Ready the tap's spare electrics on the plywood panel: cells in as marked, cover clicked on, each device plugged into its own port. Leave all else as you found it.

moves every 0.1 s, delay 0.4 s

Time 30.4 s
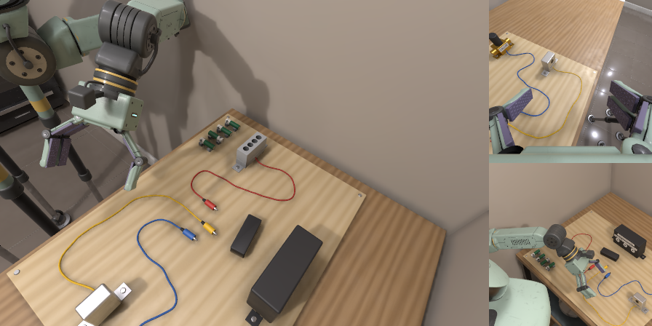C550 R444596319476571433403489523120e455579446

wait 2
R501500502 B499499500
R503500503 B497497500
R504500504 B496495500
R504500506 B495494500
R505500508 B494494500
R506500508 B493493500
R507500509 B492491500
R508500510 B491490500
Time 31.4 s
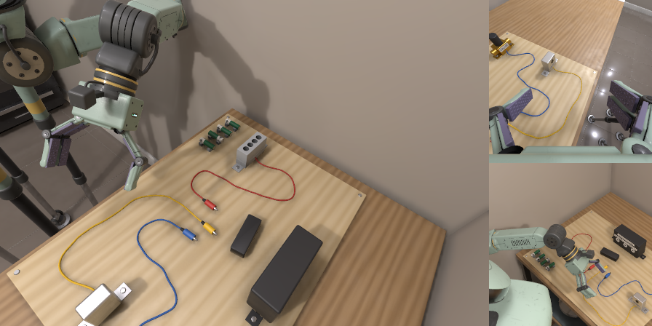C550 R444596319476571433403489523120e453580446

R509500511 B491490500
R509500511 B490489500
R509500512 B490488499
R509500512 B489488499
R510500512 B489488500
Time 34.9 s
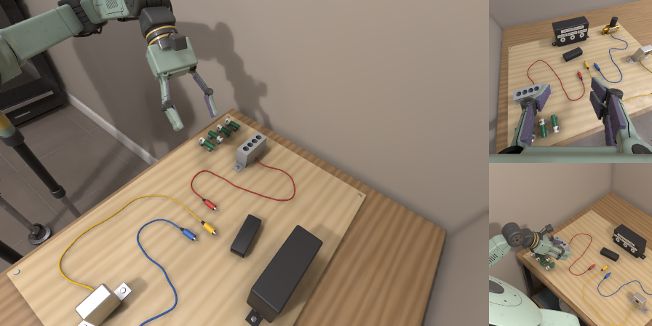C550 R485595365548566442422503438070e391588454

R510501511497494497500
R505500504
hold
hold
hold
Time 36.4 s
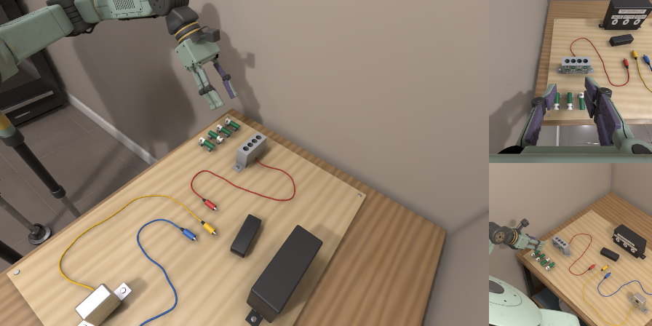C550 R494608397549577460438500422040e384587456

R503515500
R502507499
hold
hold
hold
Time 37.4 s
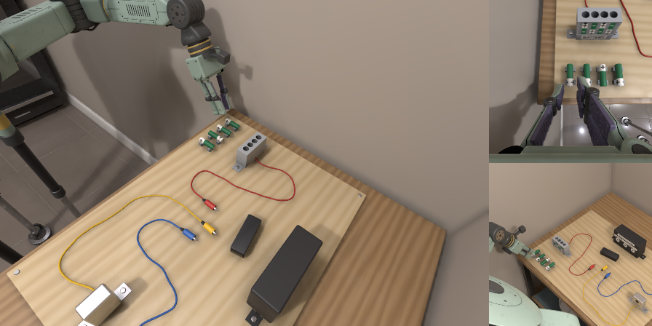C550 R494622405539587469438500421022e387586455

R504508497
R503506498
R502503499
hold
R500501500500500500491
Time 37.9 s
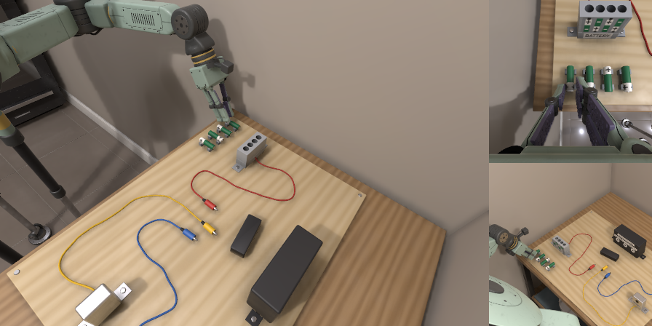C550 R497628403539587469439500421018e390588455

R500501500500500500491
R500501500500500500491
R500500499500500500492
hold
hold
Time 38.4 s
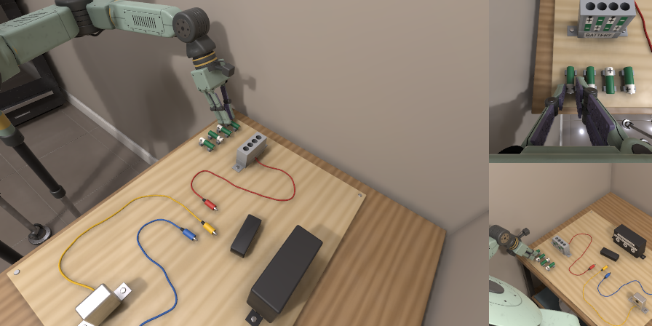C550 R497629403539587470439500421015e390588454

hold
hold
R500487500500500499500
R501474499502503498500
R505470496509514491500
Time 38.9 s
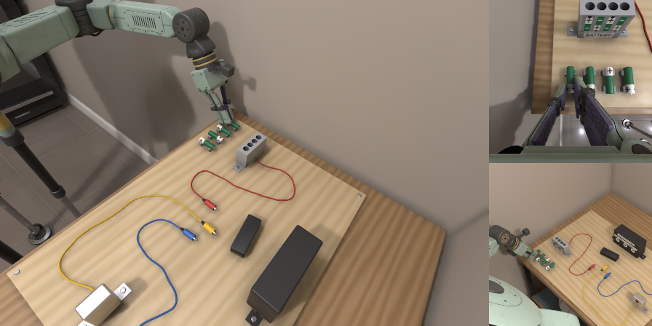C550 R497629403539587470439500421013e390588454

R509474492517525483500
R512481489523532479500
R512487487527535478500
R513490486530535478500
R513490486531534479500
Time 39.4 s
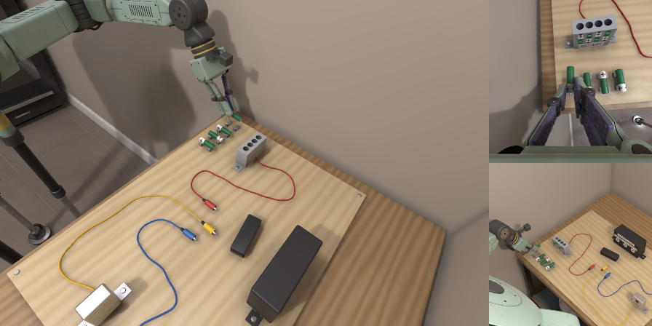C550 R499617401545585473426519436013e391583454

R513489485533533480500
R512488483535532481500
R511489482536531482500
R511489482537530483500
R511489482537528484500
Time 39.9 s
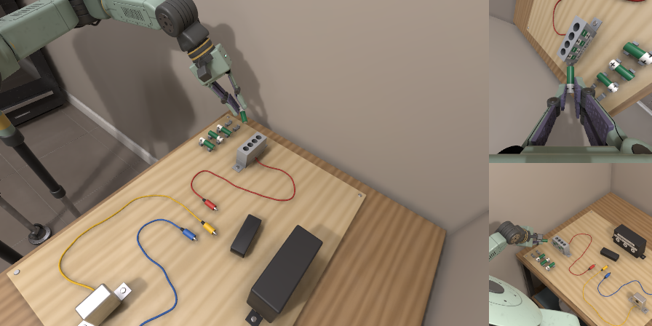C550 R506611393564575482426566515013e393579453

R510490480540527484500
R509491481539524485500
R508493482537521487500
R506502486529515491500
R504511490520510494500
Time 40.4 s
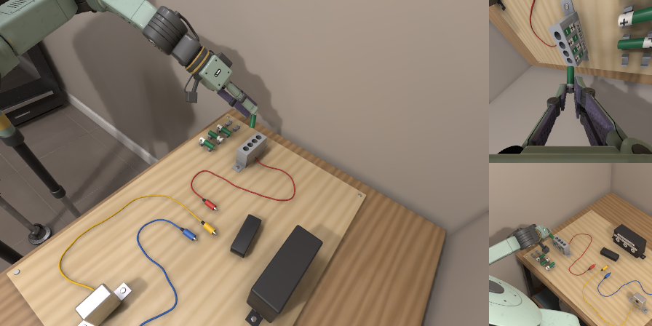C550 R512605383579561491476544586013e397568450

R502515495511505497500
R500513499
R499507501500500500500
R500502500
R500500500
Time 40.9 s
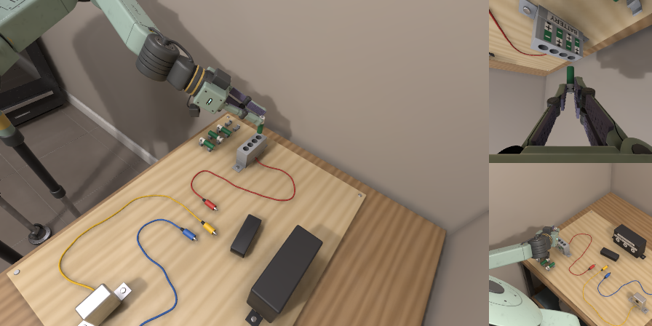C550 R515607376587550496504500600013e403562446

hold
hold
R500501500
R500502500
R500503501
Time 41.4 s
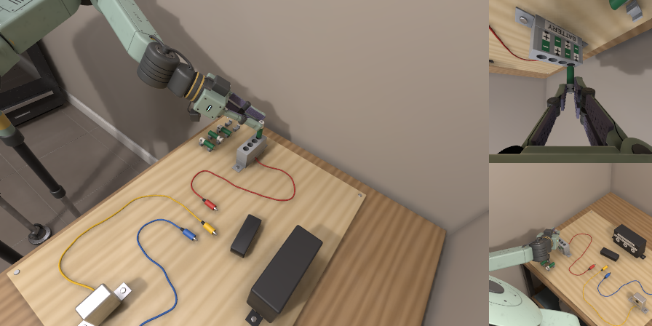C550 R515609376587550496504500600013e404563446

R500504500
R500505500
R500505500
R500505500
R500505500
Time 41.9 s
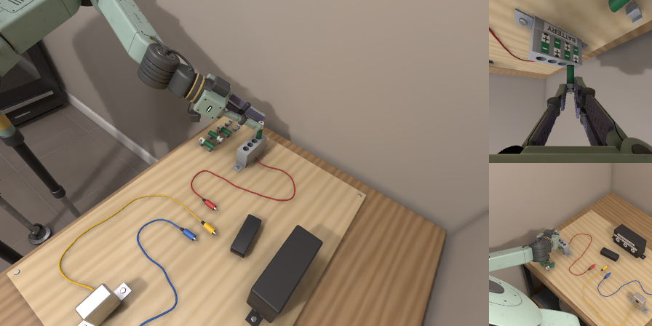C550 R515610377587550496504500600013e404564447

R500505500
R500504500
R500504500
R500505500
R500504500500500500510
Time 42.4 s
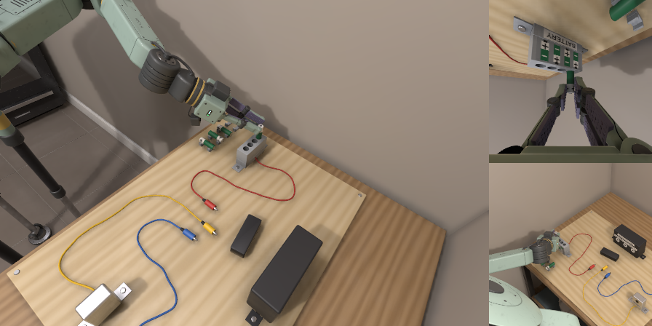C550 R515613377587550496504500600013e404566447

R500502500500500500507
R500500500
hold
hold
hold
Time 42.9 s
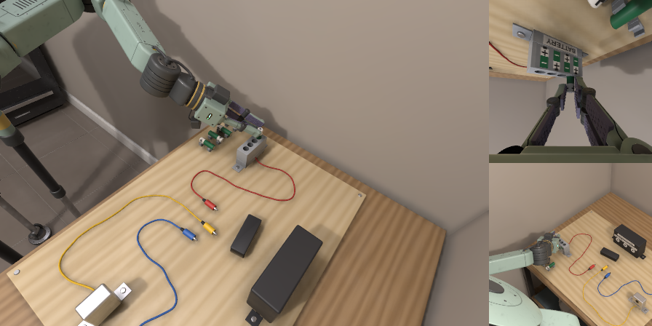C550 R515615377587550496504500600019e405568447

R497487500499500500500
R493475501496498501503
R486477504483491505500
R481487508468483510500
R480497510461479513500
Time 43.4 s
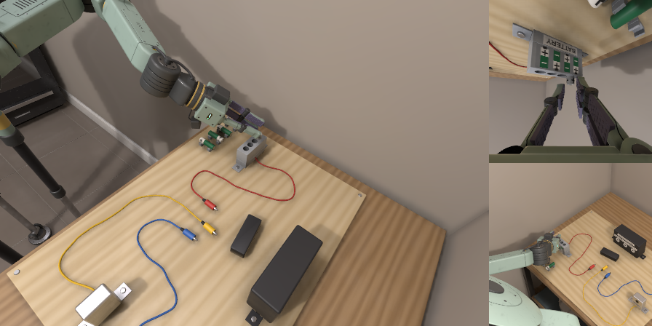C550 R514613377587550496504501600020e404566447

R480503510458476515500
R480505509459474515500
R480506510461471516500
R480507510462470518500
R480507510463469519500
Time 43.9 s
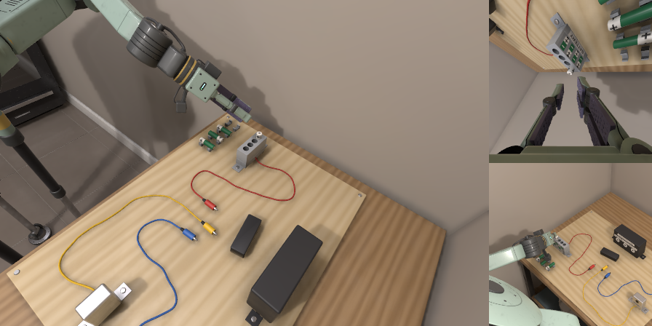C550 R505607381578562490470551581023e394571452

R480506510465468519500
R480506510466466520500
R481507510468466521500
R481507510471466522500
R482507509474467522500
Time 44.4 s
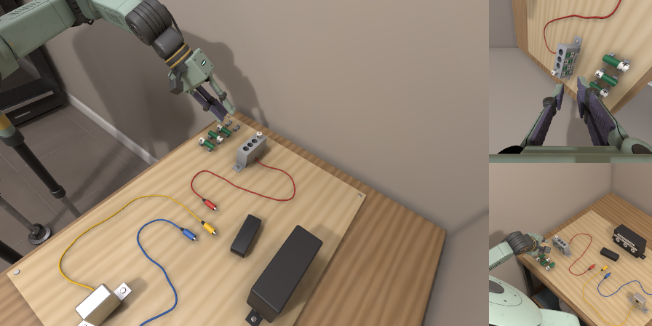C550 R493610386562576481423564504023e388582455

R484507508477469520500
R490514505483476515500
R496522501490484511500
R501521498495492506500
R502514497
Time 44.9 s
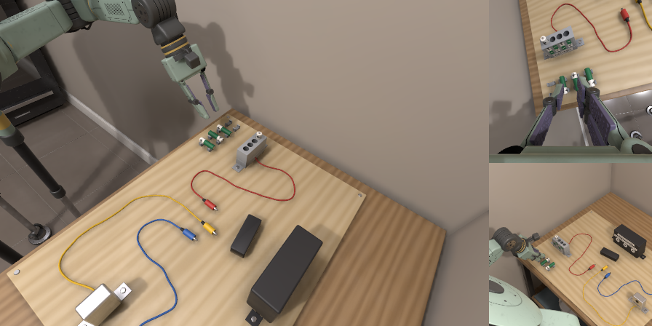C550 R483614391544585471429514431023e384586456

R501507499
hold
hold
hold
hold
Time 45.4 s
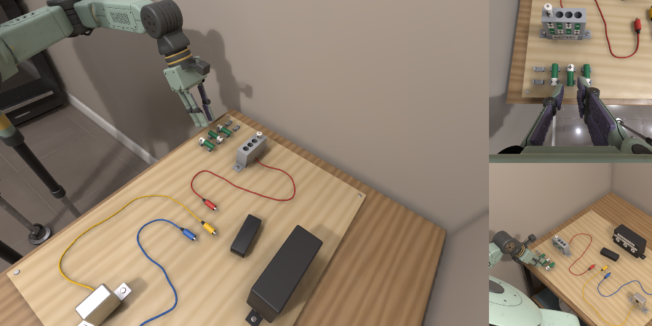C550 R483622391540587469439499420023e384590456

R503506498500501500495
R506511496
R506513495
R505512496
R504509497
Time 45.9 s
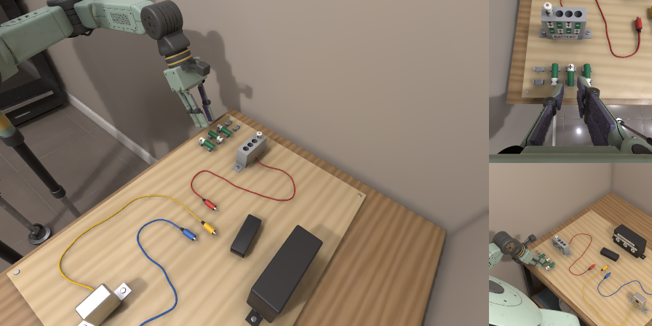C550 R483623391539587469439500421023e384590456

R503506498
R502503499
hold
R501501500500500500489
hold
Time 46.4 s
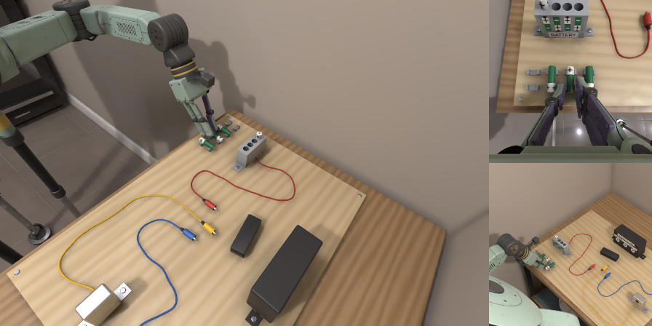C550 R486628389539587469439500421018e387592455

hold
hold
hold
hold
hold
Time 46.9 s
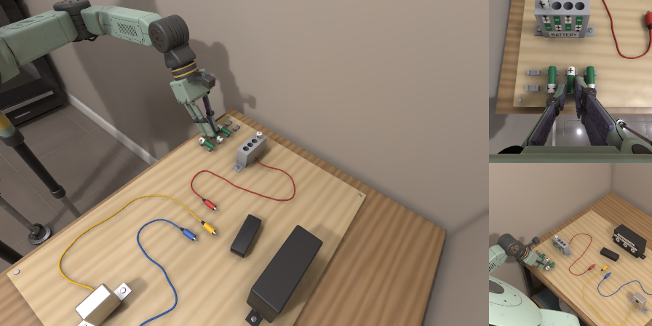C550 R486629389539587469439500421014e387592455

hold
R500488500
R502476500502503498500
R506470498510512492500
R511472495518522485500
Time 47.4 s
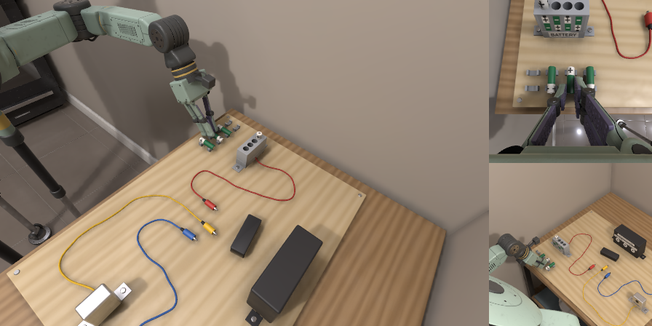C550 R486629389539587469439500421013e387592455

R515480493525528481500
R517487493529531480500
R518489492531532481500
R518489491533531483500
R517489490535531484500
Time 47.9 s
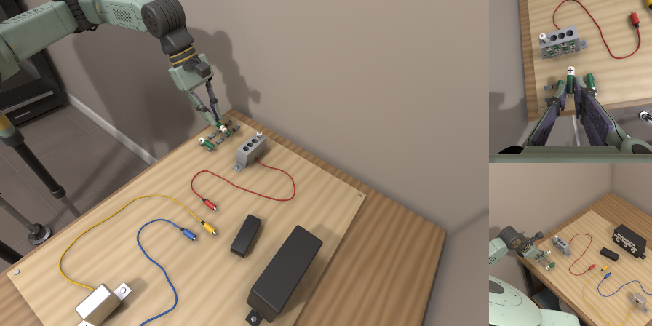C550 R491615387549585478422530445013e391583454

R517489490536530485500
R517489489537528487500
R516489488538526488500
R516489488540526489500
R516490487541525491500e519471482
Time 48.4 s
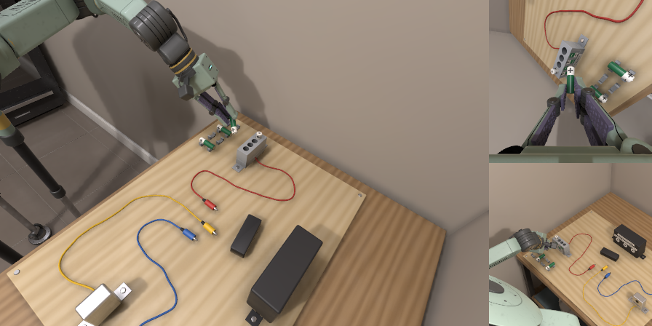C550 R500609382567574494429566527013e397571451

R514491487539521493500e522486484
R513494488537518494500e522497487
R510503491529513495500e520508491
R506512494519508497500e515508494
R503515497509504499500
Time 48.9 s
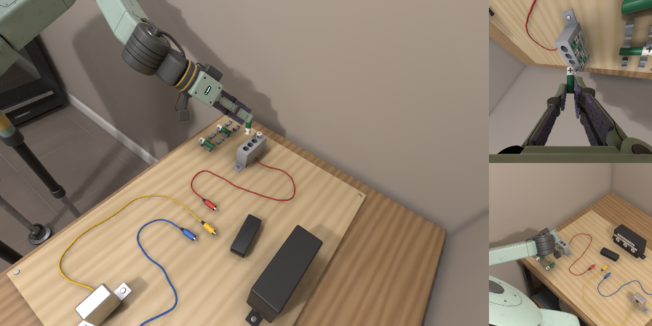C550 R508604376580560508465535587013e405557444

R501512499
R500507500500500500500
hold
hold
hold
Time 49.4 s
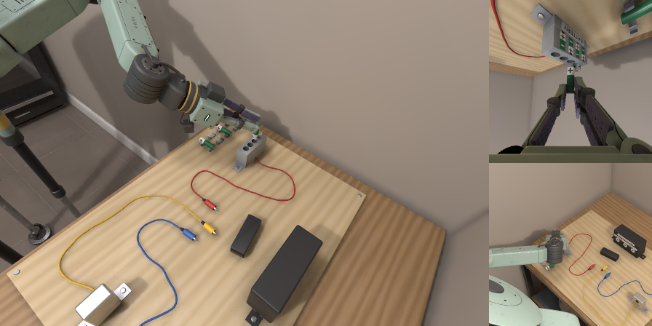C550 R512609372585550514483500599013e414559439

hold
hold
R499502501
R499503501
R499504500
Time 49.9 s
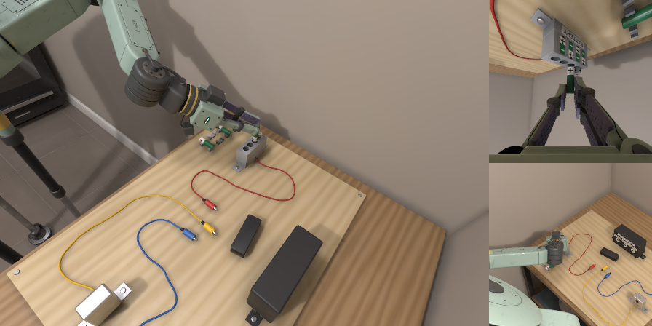C550 R512609372585550514483500599013e414560439

R500505499
R500505500
R500505500
R500504500
R500505500
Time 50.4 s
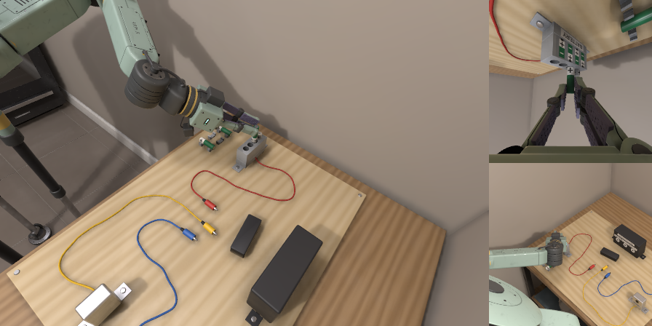C550 R512611372586550514483500599013e414560439

R500505500
R499505500
R499504500
R500503500500500500510
R500502500500500500507
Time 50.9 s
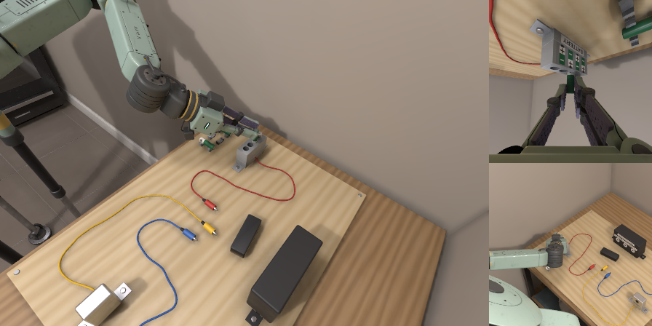C550 R512614372585550514483500599013e415562439

hold
hold
hold
hold
R497487500
